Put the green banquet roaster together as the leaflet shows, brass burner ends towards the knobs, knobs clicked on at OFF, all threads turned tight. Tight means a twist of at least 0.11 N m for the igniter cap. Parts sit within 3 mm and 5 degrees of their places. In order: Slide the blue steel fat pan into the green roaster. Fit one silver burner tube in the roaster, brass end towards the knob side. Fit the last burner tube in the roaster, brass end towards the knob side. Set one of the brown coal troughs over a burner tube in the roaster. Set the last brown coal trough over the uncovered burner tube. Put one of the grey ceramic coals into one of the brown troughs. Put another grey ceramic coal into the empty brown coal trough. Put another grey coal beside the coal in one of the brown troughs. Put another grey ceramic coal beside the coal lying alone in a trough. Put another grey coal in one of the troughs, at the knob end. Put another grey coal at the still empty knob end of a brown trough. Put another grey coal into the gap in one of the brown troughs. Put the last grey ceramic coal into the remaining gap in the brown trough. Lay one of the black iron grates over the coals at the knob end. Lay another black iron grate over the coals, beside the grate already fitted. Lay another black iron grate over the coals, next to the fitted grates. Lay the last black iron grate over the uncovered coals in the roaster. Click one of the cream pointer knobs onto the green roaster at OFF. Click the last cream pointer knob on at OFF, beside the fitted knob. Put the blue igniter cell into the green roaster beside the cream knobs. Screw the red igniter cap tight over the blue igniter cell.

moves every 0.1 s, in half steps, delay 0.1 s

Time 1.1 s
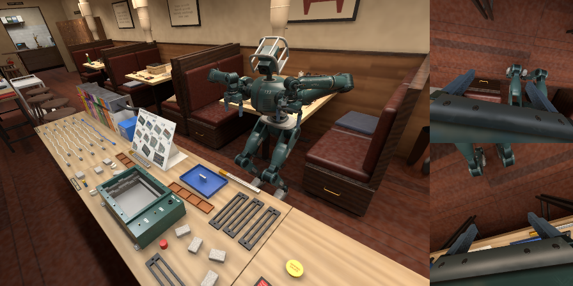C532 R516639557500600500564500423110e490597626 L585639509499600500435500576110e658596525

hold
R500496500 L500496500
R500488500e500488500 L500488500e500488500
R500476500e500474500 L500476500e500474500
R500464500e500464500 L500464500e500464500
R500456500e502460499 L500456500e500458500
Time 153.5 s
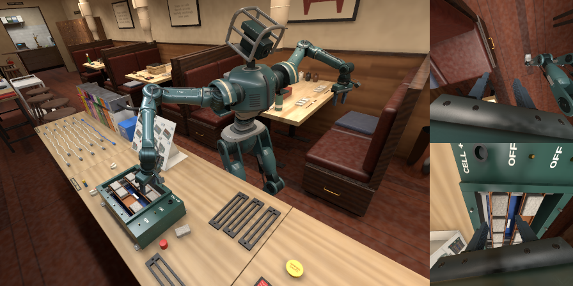C532 R407666432472595514456500410058e421576489 L682644566501600501404501472052e637566622

R597510406495434477500
R594510409500436477500
R591514415501438478500
R577524431500448481500
R557534448502460485500
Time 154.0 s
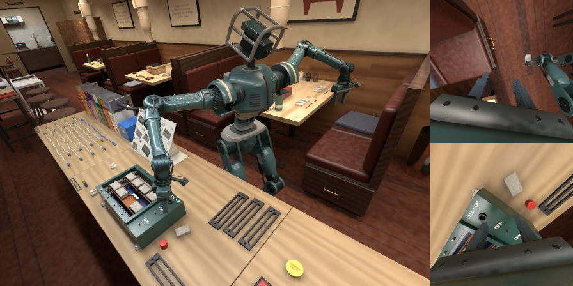C532 R433669407490599499515500401058e423586475 L682644566501600501404501472052e637567622

R539550464504472491500
R527564476501482494500
R515554486501490497500
R507532493
R503516498499498498500
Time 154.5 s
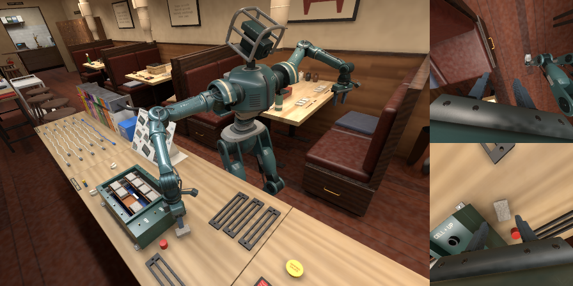C532 R443682398499600500538500408058e429594463 L682644566501600501404501472052e637567622

R502508499
hold
R500502500
hold
hold
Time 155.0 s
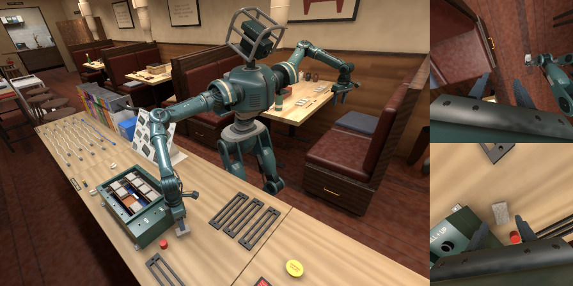C532 R443685397500600499539499408058e430594462 L682644566501600501404501472052e637567622

hold
R500514500501498502500
R500532500
R500548500
R502552499
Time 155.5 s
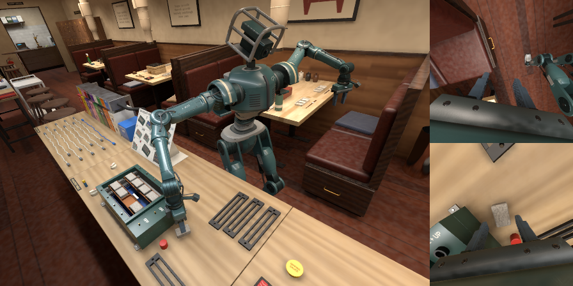C532 R443689397499600500540500408058e431596461 L682644566501600501404501472052e637567622

R502538499
R500522500502500499500
R500510500
R500506500
hold
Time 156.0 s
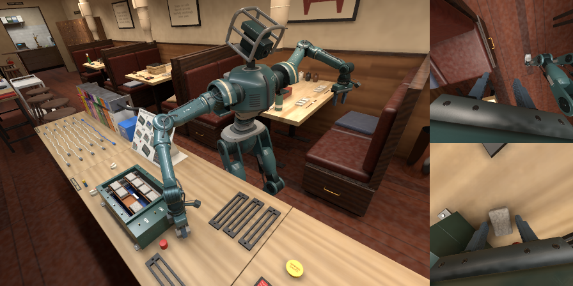C532 R444697397499600501540501408058e433599457 L682644566501600501404501472052e637567622

hold
R500500500498500501473
hold
R500500500500500500500
hold
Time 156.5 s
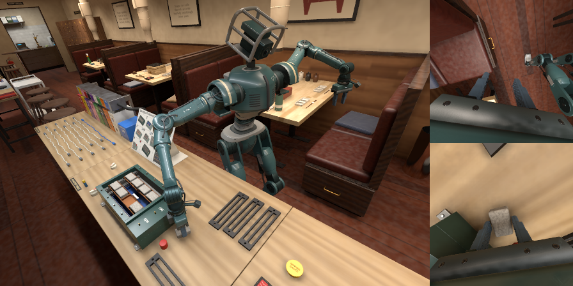C532 R444697397499600500540500408040e433599457 L682644566501600501404501472052e637567622

hold
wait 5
R500480500
R498456501
R490424506500504500500
R482400509500510500500
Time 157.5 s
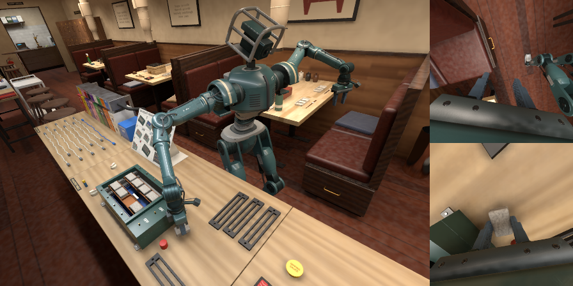C532 R443693397499600500540501408039e432597459 L682644566501600501404501472052e637567622

R470390516500516500500
R455400523500522500500
R436428533502532499500e473476555
R420458542502542499500e477480554
R404482550500552500500
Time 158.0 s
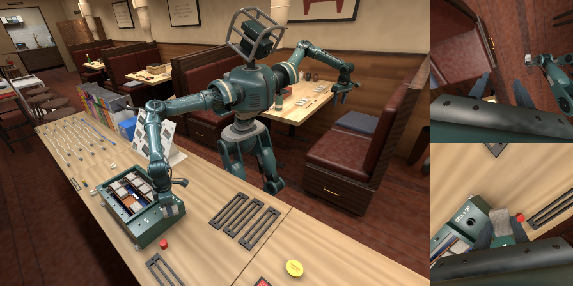C532 R433667402499600500523500403039e424588472 L682644566501600501404501472052e637566622

R391492556500558500500
R388498558500560500500
R386500559500560500500
R385506557501558502500e494494532
R389510557501558502500e494506520
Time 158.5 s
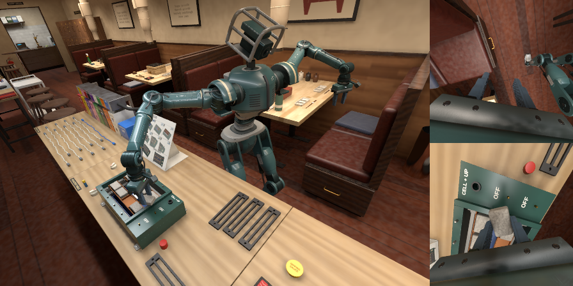C532 R405665417500600500470500404039e421581485 L682644566501600501404501472052e637567622

R401514550500552500500
R418514542500544500500
R443512529501530502500
R467508516499516503500
R485504507498508501500
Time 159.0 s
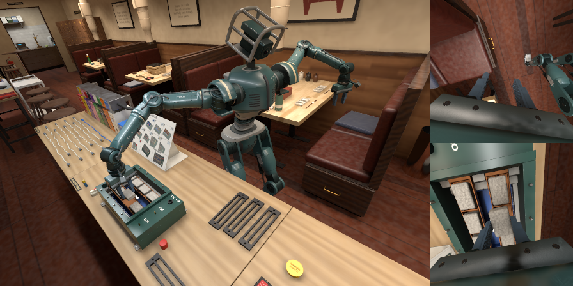C532 R381668430500600501433500426039e420584487 L682644566501600501404501472052e637566622

R492500505500504500500
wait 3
R500500500
hold
hold
R502514499
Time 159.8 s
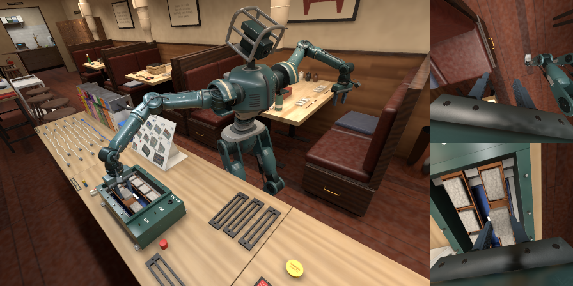C532 R379669431499600500430500429039e420584486 L682644566501600501404501472052e637566622

R502528499500502500500
R502536499
R502536499
R500528500
R500516500
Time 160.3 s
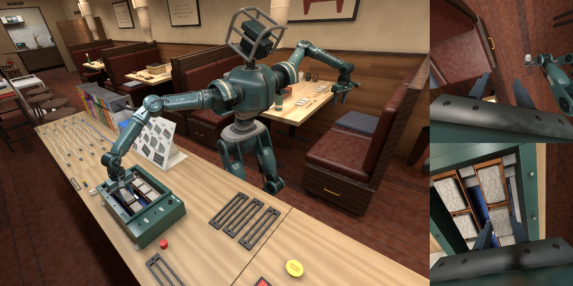C532 R379676431499600500429500429039e420587484 L682644566501600501404501472052e637566622

R500508500
hold
R500502500
hold
hold
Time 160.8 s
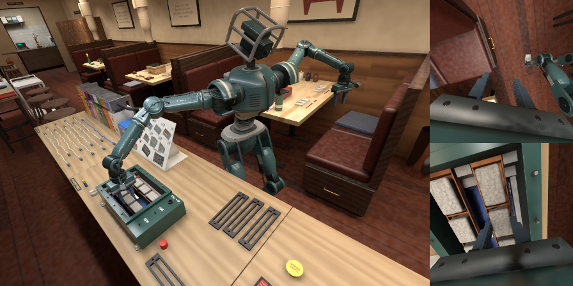C532 R379678431499600500429500429039e421588482 L682644566501600501404501472052e637566622

hold
R500498500500500500513
hold
hold
hold
hold
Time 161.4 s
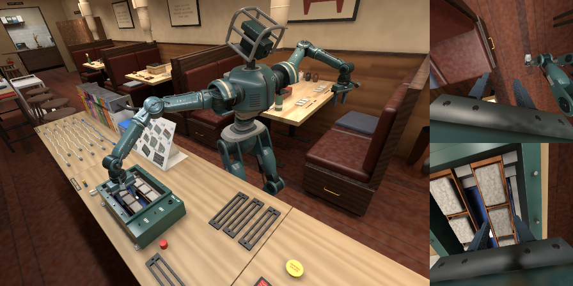C532 R379678431499600500429500429052e421588482 L682644566501600501404501472052e637566622

hold
R500482500
R503462501
R511450498500504500500
R527452495500508500522e496476531
R562466485500518500500
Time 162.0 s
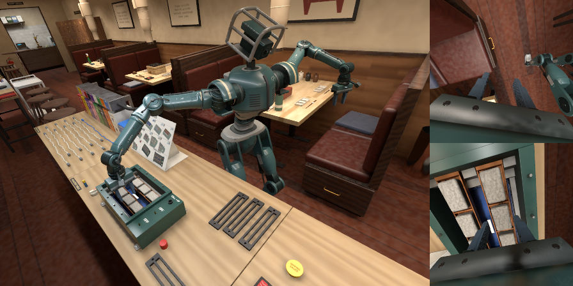C532 R380671431499600500428500430052e420585485 L682644566501600501404501472052e637566622

R595484479499530498500
R616496475500536500500
R622502473500538500500
R626506471499538498500
R626506471501538497500
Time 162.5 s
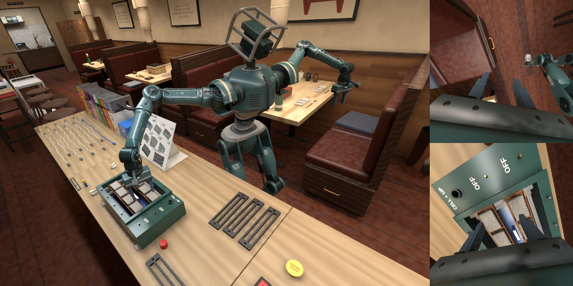C532 R405667425498600500413499451074e420577489 L682644566501600501404501472052e637566622

R626506471502538499500e505508471
R626506471500540500500
R623508471499540498500
R624510472501540497500
R624512472502540499500
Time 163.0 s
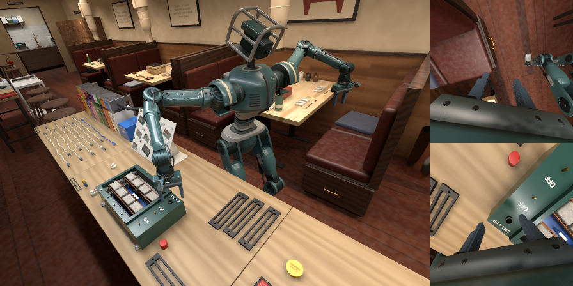C532 R439669417499600500401499484074e422578480 L682644566501600501404501472052e637566622

R624516472500538500500
R624516472500538500500
R624516472500540500500
R623516471499540498500
R623516471499538498500
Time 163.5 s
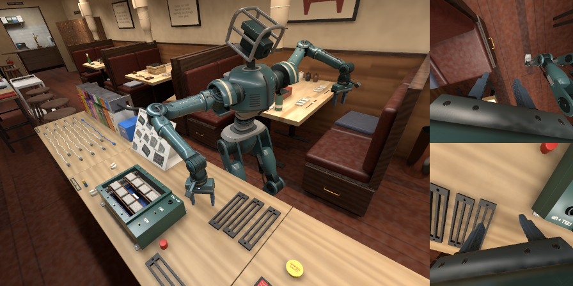C532 R472673409499600500402499520074e429591463 L682644566501600501404501472052e637566622

R624516472500538500500
R624516472500538500500e576556429
R623516471500538500500e584548434
R621516472500538500500e589548442
R608516477500534500500
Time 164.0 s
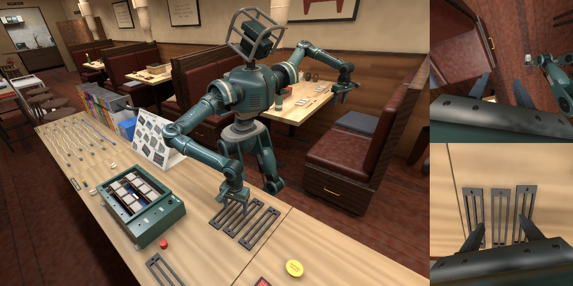C532 R506677401499600500415499552074e447608445 L682644566501600501404501472052e637567622

R592512481497530499500
R563506484497520499500
R537504491500512500500
R517504497
R508502497
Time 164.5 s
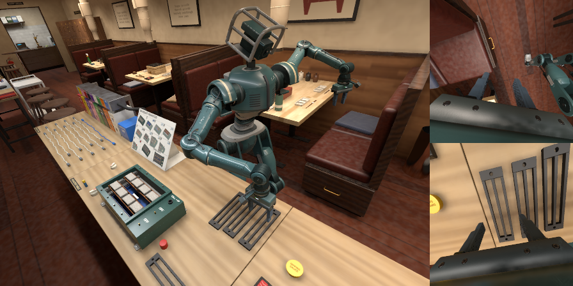C532 R527680396499600500429499571074e465615436 L682644566501600501404501472052e637567622

R503500498499500498500
hold
hold
hold
hold
R501514502
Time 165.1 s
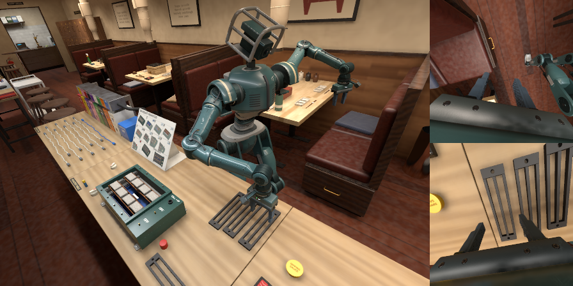C532 R528681396500600500430500571074e466616436 L682644566501600501404501472052e637567622

R499532503
R498558501
R497574499
R498568501
R501552502
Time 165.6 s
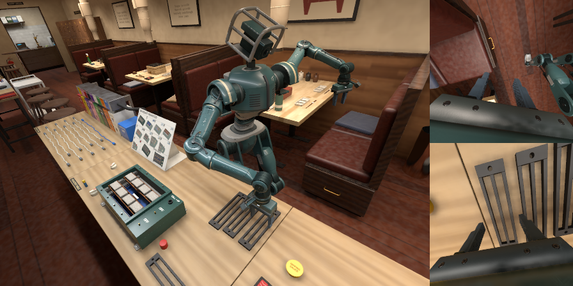C532 R528692396500600500430500571074e467620437 L682644566501600501404501472052e637567622

R500534500
R500520500
R500510500
R500504500
hold
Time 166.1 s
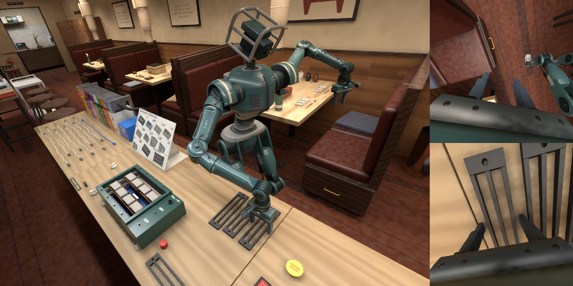C532 R528700396500600500430500571074e470623438 L682644566501600501404501472052e637567622

R500500500501500502475
hold
hold
hold
hold
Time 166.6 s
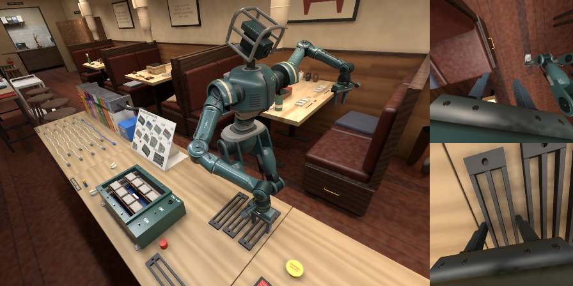C532 R527701396499600500430499571058e470623438 L682644566501600501404501472052e637567622

hold
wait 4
R500482500
R497464499
R484446501
R465440508
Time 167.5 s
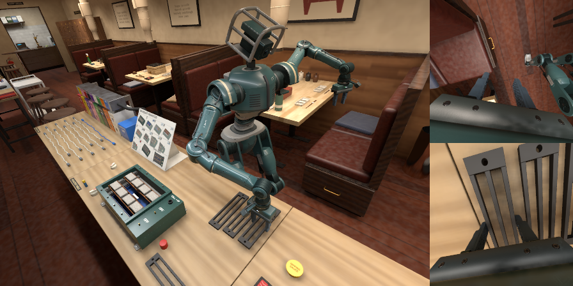C532 R527696396499600500430499571058e469622437 L682644566501600501404501472052e637567622

R431444515
R405454521
R388464525
R384468525
R382468526500500500500
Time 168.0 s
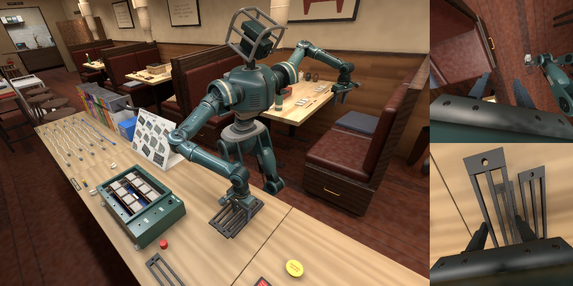C532 R504684401499600500430499571058e450612444 L682644566501600501404501472052e637567622

R384468525
R384468525
R385468527
R384468525
R384468525
